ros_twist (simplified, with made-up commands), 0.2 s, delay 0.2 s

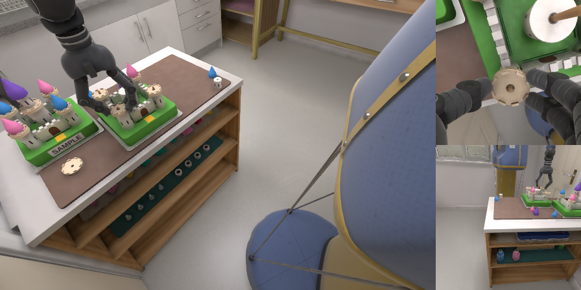R 739 34 942, 1 1 -100, -58 -81 -1, 38, tips 0 -30 177, 15 30 178, -15 31 178. Camera 250 279 1305, 32 -52 -79, -89 -45 -6

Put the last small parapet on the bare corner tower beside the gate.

twist: {linear: {x: 0.000, y: 0.001, z: 0.000}, angular: {x: 0.00, y: 0.00, z: 0.00}}
gripper: {position: 0.024}
thumb: {thumb_x: 0.000, thumb_y: -0.043, thumb_z: 0.009}
index: {index_x: 0.000, index_y: 0.026, index_z: 0.007}
middle: {middle_x: 0.000, middle_y: 0.029, middle_z: 0.007}
